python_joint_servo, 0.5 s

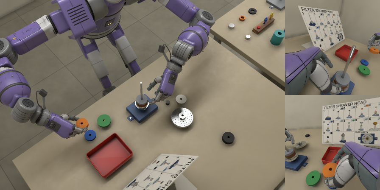R joints -17 84 50 95 130 -57 -8, 461 -385 109, -8 64 -76, 99 13 0, 26, tips 15 18 124, 15 73 125, 6 45 67, -10 41 59. L joints 97 28 -59 103 74 -59 48, 510 -89 115, -32 -56 -77, -87 50 0, 35, tips 15 -13 124, 15 -81 125, 6 -44 74, -10 -40 66. Torso joints 313. Base. Camera 1044 -469 1142, -45 29 -84, 57 82 -2
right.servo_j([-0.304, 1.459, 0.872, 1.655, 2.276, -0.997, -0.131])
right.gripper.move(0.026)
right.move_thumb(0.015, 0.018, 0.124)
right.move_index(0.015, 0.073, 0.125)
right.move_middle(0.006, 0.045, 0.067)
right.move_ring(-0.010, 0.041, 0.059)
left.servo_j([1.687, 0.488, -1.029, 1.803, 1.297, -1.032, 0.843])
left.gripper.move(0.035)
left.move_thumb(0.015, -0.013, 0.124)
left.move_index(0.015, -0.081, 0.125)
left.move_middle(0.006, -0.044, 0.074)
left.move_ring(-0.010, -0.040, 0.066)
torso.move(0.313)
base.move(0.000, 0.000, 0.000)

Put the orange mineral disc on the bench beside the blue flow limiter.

right.servo_j([-0.419, 1.455, 0.730, 1.452, 2.491, -0.874, -0.444])
right.gripper.move(0.011)
right.move_thumb(0.015, 0.024, 0.123)
right.move_index(0.015, 0.067, 0.125)
left.servo_j([1.654, 0.443, -1.068, 1.832, 1.198, -1.009, 0.918])
